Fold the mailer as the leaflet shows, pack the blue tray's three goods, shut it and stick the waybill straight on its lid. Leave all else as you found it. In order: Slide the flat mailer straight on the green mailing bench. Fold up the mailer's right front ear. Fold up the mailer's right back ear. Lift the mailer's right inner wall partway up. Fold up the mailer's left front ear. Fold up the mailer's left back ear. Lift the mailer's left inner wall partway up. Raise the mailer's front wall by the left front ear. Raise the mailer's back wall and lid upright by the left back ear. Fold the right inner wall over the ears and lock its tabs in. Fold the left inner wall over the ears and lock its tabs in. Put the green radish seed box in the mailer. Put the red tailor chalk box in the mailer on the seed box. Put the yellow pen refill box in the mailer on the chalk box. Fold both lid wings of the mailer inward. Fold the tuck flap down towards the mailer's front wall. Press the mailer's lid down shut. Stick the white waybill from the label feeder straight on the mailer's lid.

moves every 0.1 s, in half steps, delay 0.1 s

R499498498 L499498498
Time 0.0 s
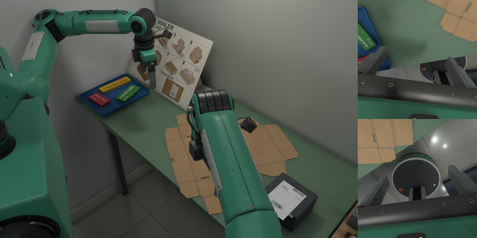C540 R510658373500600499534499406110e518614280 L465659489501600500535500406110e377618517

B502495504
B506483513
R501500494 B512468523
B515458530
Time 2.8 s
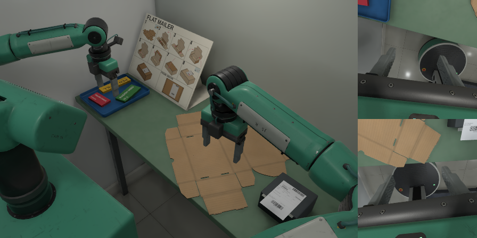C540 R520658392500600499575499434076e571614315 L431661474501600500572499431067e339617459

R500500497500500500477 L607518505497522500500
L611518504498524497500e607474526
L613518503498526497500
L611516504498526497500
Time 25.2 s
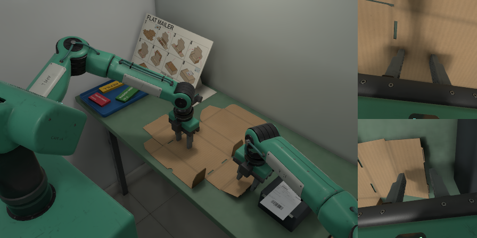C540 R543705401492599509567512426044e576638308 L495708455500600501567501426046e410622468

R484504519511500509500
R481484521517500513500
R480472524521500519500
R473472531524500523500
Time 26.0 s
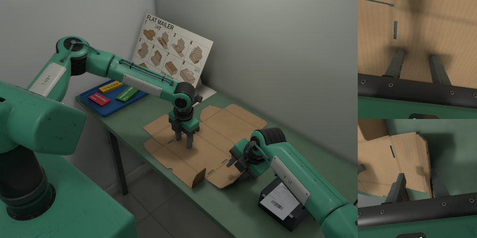C540 R535699411473591530561541432045e576643304 L495708455500600501567501426046e410622468

R465442537e494470543
R463444541e489470550
R460454544e487476551
R460466544e484482556
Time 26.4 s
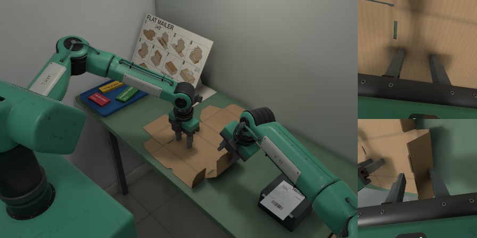C540 R527688419473591530561540432045e575638313 L495708455500600501567501426046e410621468

R459472546e482484554
R459480546
R463490544
R468498538
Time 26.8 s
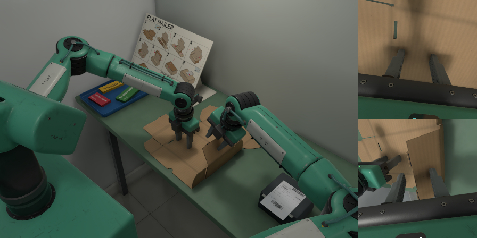C540 R519683428473591530561541432045e571634325 L495708455500600501567501426046e410622468

R474500529
R493496507498500497500
R512490486493500493500
R526482471490500490500
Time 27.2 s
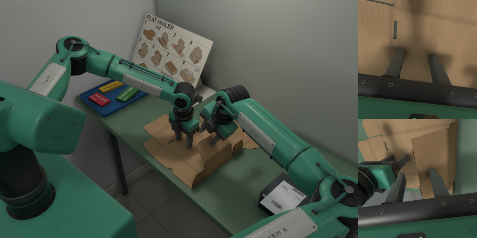C540 R515682432474592529562538431044e568633331 L495708455500600501567501426046e410622468

R530478466487500489500
R530470466485500486500
R529466469482500486500
R524468475486500488500
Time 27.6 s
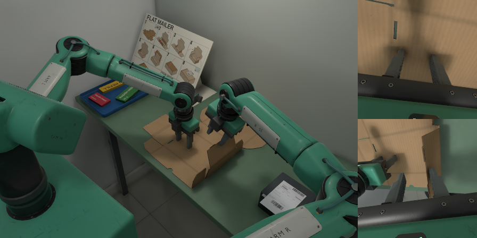C540 R521676425483597520565526428044e568627329 L495708455500600501567501426046e410622468

R516478484489500491500 L499522498
R502504496491500494500 L499508498
R490530510493500493500 L494488499
R481558518491500491500e480508544 L480466500
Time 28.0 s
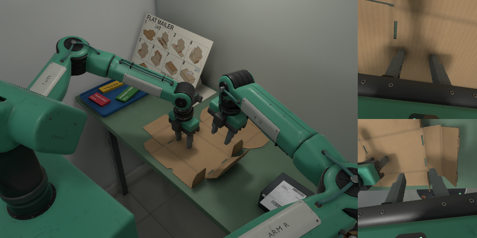C540 R524674423489599512566516427044e567623330 L495708455500600501567501426046e410622468

R472572523490500490500 L461450501498500497500
R467576523490500490500 L435464502495500496500e431482510
R469580525490500490500 L415484505494500495500
R477578519491500491500 L407496508494500495500
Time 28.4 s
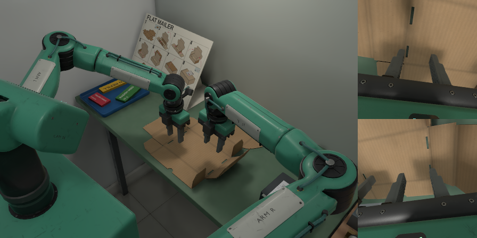C540 R518690428496600504567506426044e562626340 L485700455502600498567497426046e399618469

R483574514494500495500 L409500506495500496500
R492562506498500497500 L422508502496500498500
R497552500 L440518502496500498500e438514500
R502536499 L467528499e471512501
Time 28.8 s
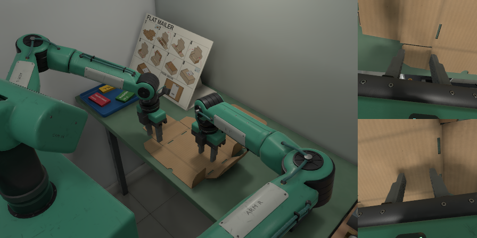C540 R515705431500600500567500426044e558633349 L467702456505600494567492426046e378620470

R502526499 L489530498
R500522497 L500526497
R500522497 L502520499
R500524497 L502512499
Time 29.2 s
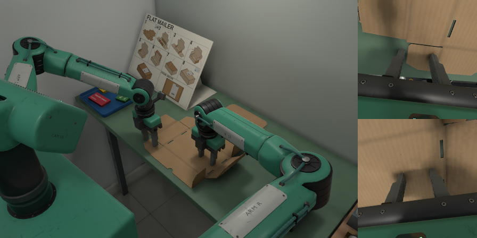C540 R515709431500600500567500426044e557635349 L464707456505600494567492426046e375622471

hold
hold
L501502494
L503500490
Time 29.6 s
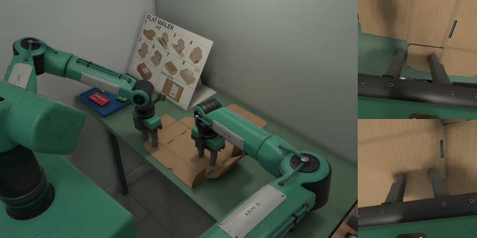C540 R515709431501600500567500426044e557635350 L464708456505600494567492426046e375623471

L505500487
L510498486
L507492490
L506482491
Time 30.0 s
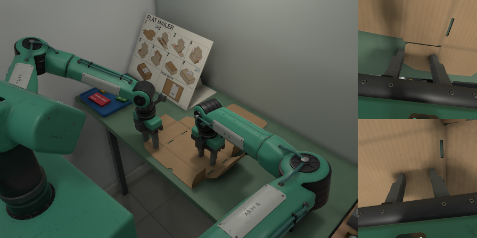C540 R515709431500600500567500426044e557636350 L465708455505600494567493426047e376623471

L507476490
L509472489
L512470486
L516468481
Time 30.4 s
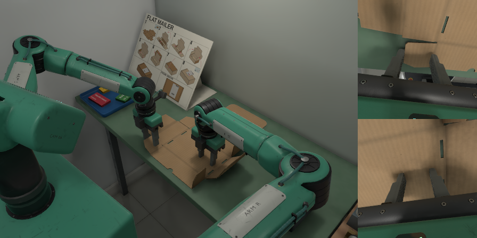C540 R515709431500600500567500426044e557636349 L465703454505600495567493426047e376621471

L523468474e518480497
L530468466498500497500
L539478455494500495496
L546494447490502493500
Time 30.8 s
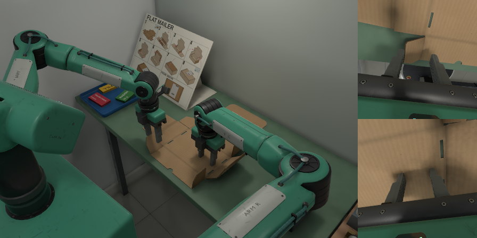C540 R515709431501600500567500426044e557636349 L469695450505600495567493427048e379616470

L548516443486502488500
L546538447481502484500
L534556458480500485503e517540507
L523566471482500488500
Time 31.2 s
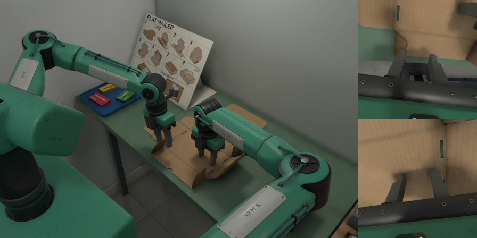C540 R515709431501600500567500426044e557636350 L480694438513598487566482427042e386617470

L519546482
L512526486497500495500
L509514491
L502502499
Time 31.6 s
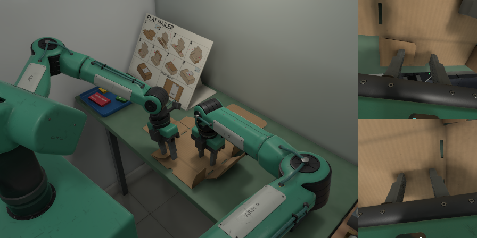C540 R515709431500600500567500426044e557636350 L482704435517597481565475428046e389623471

L497482510501500502500
L495466523505500504500
L497462551507500507500
L502466575510500510500
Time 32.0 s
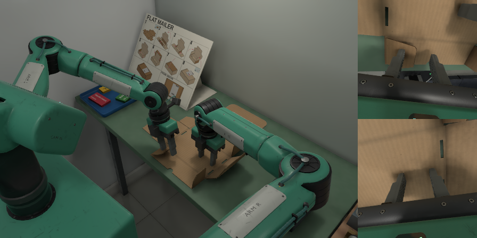C540 R515709431500600500567500426044e557636350 L482700439515597484565478428046e388622471

L512480589510500510500e510486497
L523492594510500507500e525492497
L533504594e533504498
L539510592505500504500e542516500
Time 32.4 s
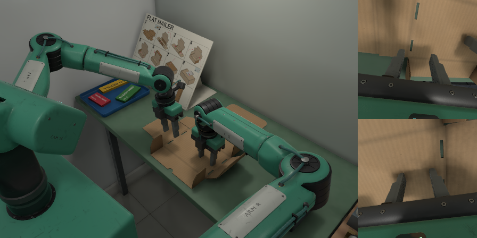C540 R515709431500600500567500426044e557636350 L485696459509599490567486427046e390619470

L542514590505500504500e550518498
L546518588e556520496
L544522582504500502500
L537528572
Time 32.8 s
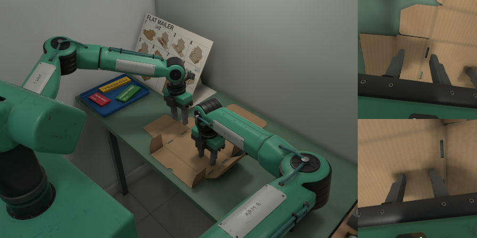C540 R515709431500600500567500426044e557635350 L493699478507599492567490426046e399622470

L523534543503500500500
L509540516
L501534502
L500524500
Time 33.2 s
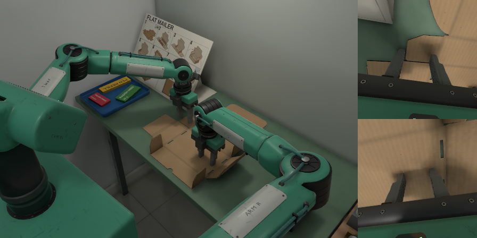C540 R515709431500600500567500426044e557635350 L497706486506600493567491426046e407628469

L502512499
hold
hold
L504504499
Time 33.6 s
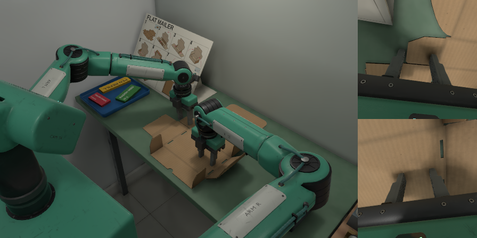C540 R515709431501600500567500426044e557635350 L497707486506600494567492426046e407629469

L506500498
L511500495e512496496
L510498490
L509492491
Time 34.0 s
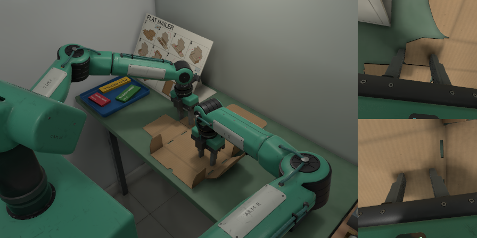C540 R515709431500600500567500426044e557635350 L498707486505600494567492426047e408629469

L506484491
L507476490
L509472489
L511470485
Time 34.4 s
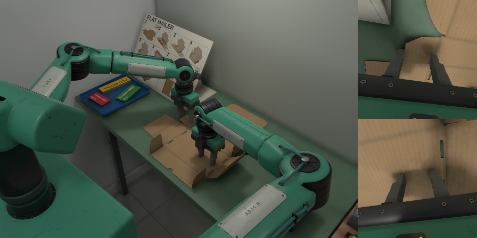C540 R515709431500600500567500426044e557635349 L498704486505600494567492426047e408627469

L516468481
L523468474
L529468465
L539478455495500496500
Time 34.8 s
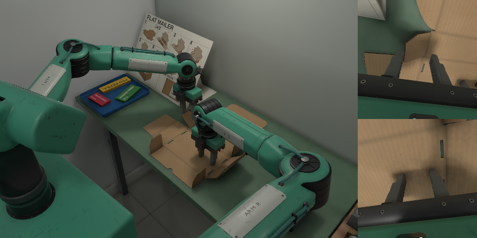C540 R515709431501600500567500426044e557635350 L501697483505600495567493426047e409624468

L545494446491500494500e530500491
L546516445486500490500
L545536446482502486500
L534556458482502486500
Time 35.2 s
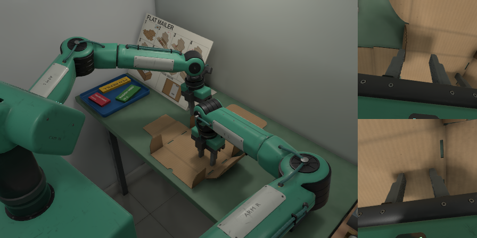C540 R515709431501600500567500426044e557636350 L511692472511599490567485427045e415622466

L522566472483500490500
L516552481
L513526483497500495500
L507514490
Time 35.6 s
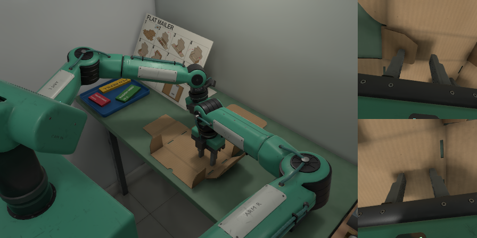C540 R515709431500600500567500426044e557636349 L515703467516597482566475429046e416630467

L500502497
L492484503501500502500
L477468506503500505500e488472501
L453462509507500507500e467462506
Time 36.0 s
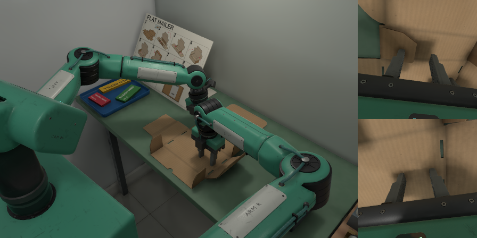C540 R515709431500600500567500426044e557635350 L515702467516597482565476428046e416631467

L428464512510500507500e447462511
L412478519509500509500e435470512
L407490525509500509500
L410504532507500507500
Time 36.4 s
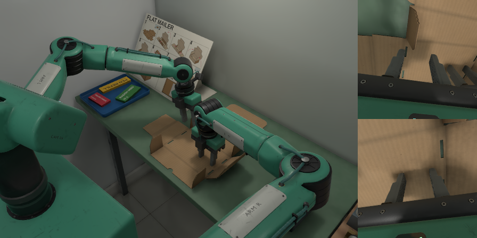C540 R515709431500600500567500426044e557636350 L499696470511599489567484427046e405622469

L413510540505500507500
L415514546503500505500e433502506
L416514548
L424520545502500503500
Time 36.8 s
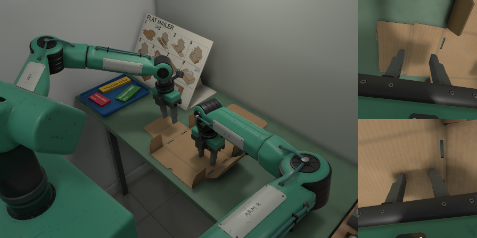C540 R515709431500600500567500426044e557636350 L480698478508599492567489427046e389622471

L435528537502500503500
L464534521
L489536508501500502500
L502532499e511508502
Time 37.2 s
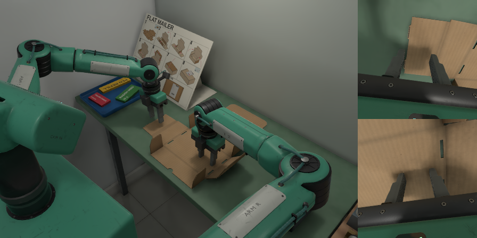C540 R515709431501600500567500426044e557636349 L468704485506600493567491427046e377625471

L502524499
L502510499
hold
hold
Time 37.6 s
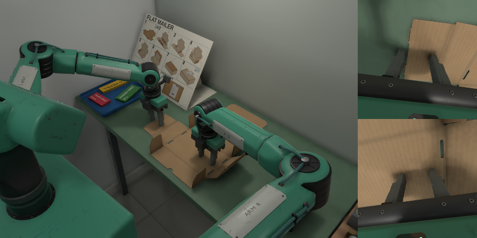C540 R515709431500600500567500426044e557636350 L468708485506600494567492427046e379626471

L503502493
L506500488
L508500484
L510498486
L507492490
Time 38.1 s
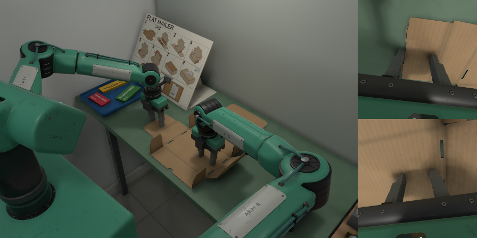C540 R515709431500600500567500426044e557636350 L469708483506600494567492427047e379626472

L507484490
L509478489
L510474486
L513472483497502500496
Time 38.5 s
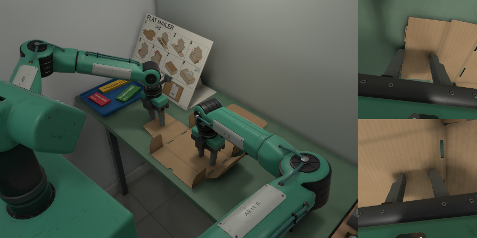C540 R515709431500600500567499426044e557636349 L469705483505600495568493427048e379625471

L516472481
L520474476
L523476471e513486498
L525482470
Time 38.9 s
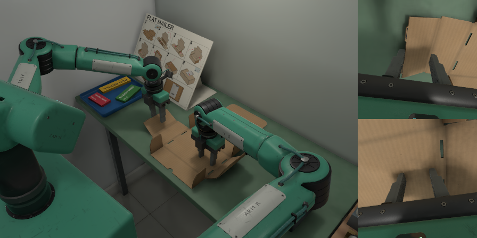C540 R515709431501600500567499426044e557636349 L471699481504600495567494426046e380622471

L522488472
L502502496
L481516518
L472530530
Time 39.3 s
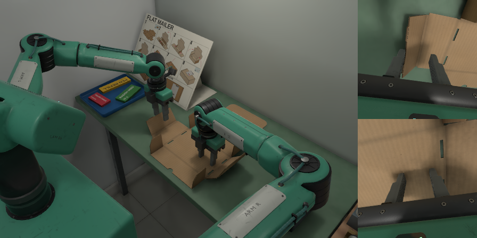C540 R515709431500600500567500426044e557636350 L473695479504600495567493426044e382620471

L475536527498500497500
L486542518495498493503
L498540501491500491500e492524503
L509524489489500491500e501514502
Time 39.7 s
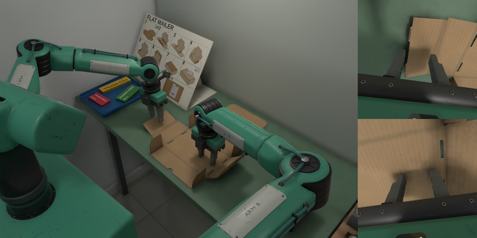C540 R515709431500600500567500426044e557636349 L469703484507599492567490426047e377625471

L518504480489500491500e501512502
L521484478485500486500e491516501
L521472478479500481500e483514500
L526474471476500477500
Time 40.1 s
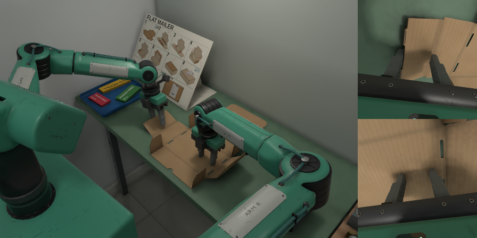C540 R515709431500600500567500426044e557635350 L471704481515598484566478428048e375628471

L531474468479500481497
L533472464487500489496
L533468464495500496500
L534454461
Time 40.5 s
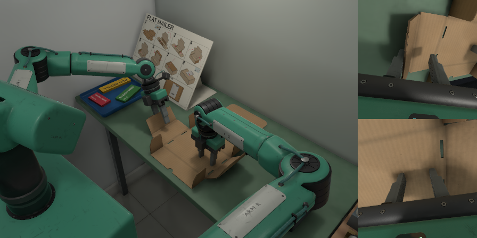C540 R515709431500600500567500426044e557636349 L477699475527592471562460432043e374630472

L534442461e526470499
L536446457
L539454455
L541464454500500500503
